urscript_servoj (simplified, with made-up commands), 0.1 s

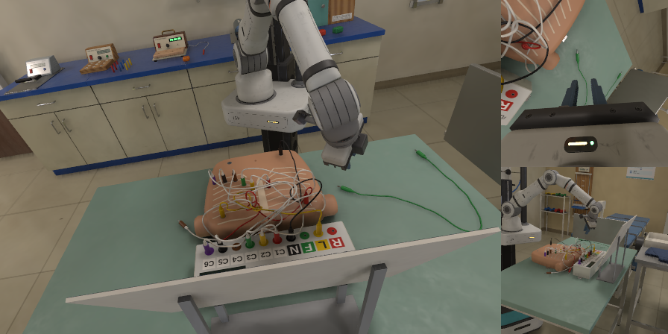R joints -39 46 77 23 80 -50, 450 423 961, -51 8 -85, -84 15 52, 24. Torso joints 499. Base. Camera 992 486 1374, -67 -41 -62, -42 90 -14
servoj([-0.6761, 0.8027, 1.3392, 0.4024, 1.3997, -0.8726])
rq_move(198)
set_torso([0.499])
set_base([0.000, 0.000, 0.0000])

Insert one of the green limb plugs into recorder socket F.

servoj([-0.8061, 0.9078, 1.1537, 0.1962, 1.5846, -0.6898])
set_base([0.000, 0.000, 0.0001])
